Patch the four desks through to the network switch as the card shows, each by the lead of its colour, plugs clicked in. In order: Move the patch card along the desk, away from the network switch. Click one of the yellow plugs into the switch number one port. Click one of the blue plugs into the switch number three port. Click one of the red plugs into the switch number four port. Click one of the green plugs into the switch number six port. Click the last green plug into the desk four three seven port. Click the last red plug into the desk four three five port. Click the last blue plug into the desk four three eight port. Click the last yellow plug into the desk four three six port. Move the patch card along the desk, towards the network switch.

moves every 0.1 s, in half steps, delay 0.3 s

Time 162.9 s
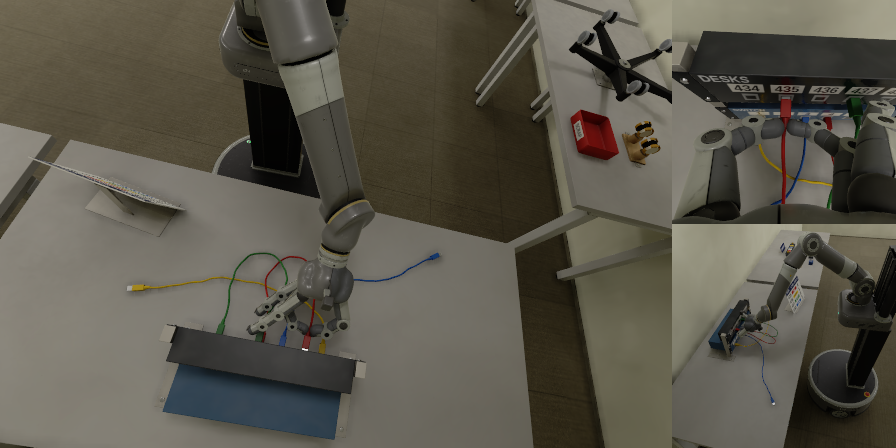C564 R518669262484568428402499521002t500488657i530613667m500513660r470613666e491546361

Rt500509496i500504497m500483492r500497502
hold
R489502481t500510495i500501499m500482491r500497502
R491502486
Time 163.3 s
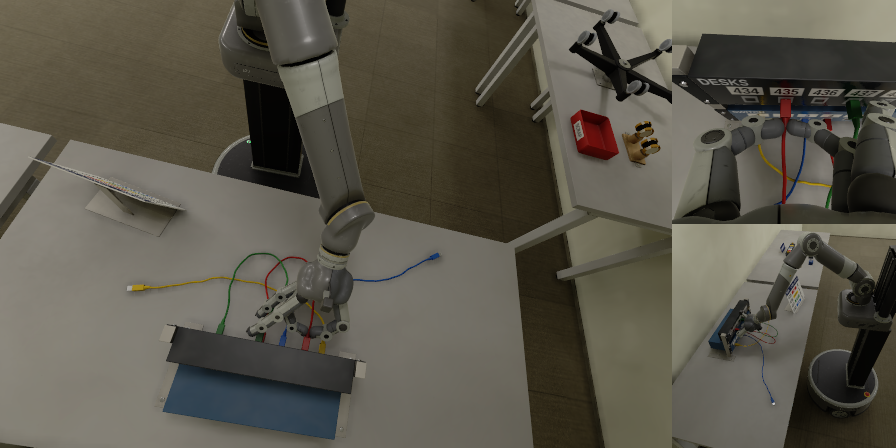C564 R518669262484568428402499521002t500488657i530613667m500513660r470610668e491546361

R492502496t500511495i500501499m500480490r500496503
R494502502
R496502504t500512493i500502498m500480488r500496503
R496504504
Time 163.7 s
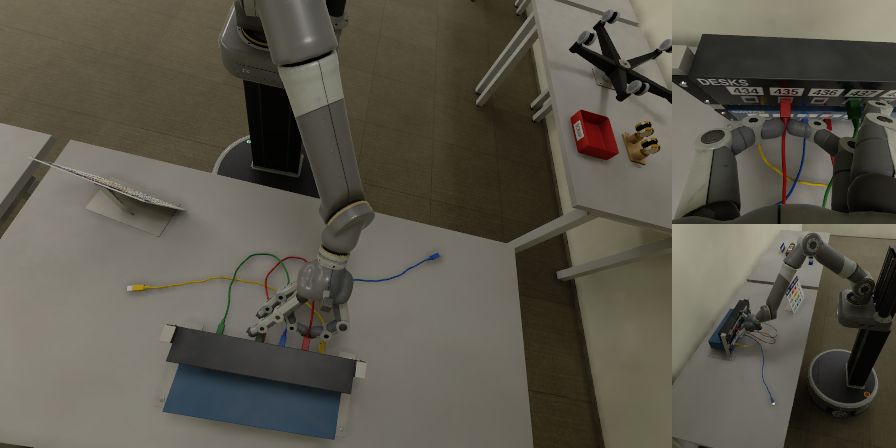C564 R518669262484568428402499521002t500488657i530611668m500513660r470608669e491546361

Rt500514491i500503498m500479486r500496502
hold
Ri500504497m500478485r500496502
hold
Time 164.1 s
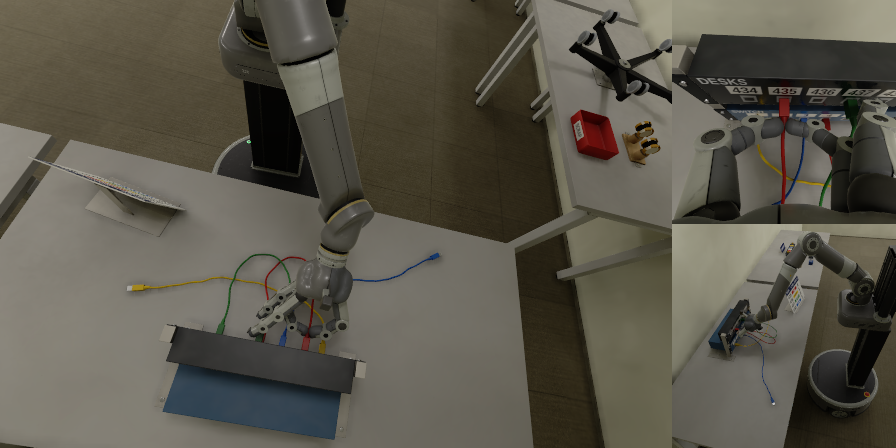C564 R517668262484567428402498521001t500487658i530608670m500511661r470605671e491545362

R498504504m500479485r500498501
Rt500506495i500505496m500489491r500507496
R498502504t500494499i500511492m500503497r500517489
R500500506t500489499i500511491m500510499r500519487
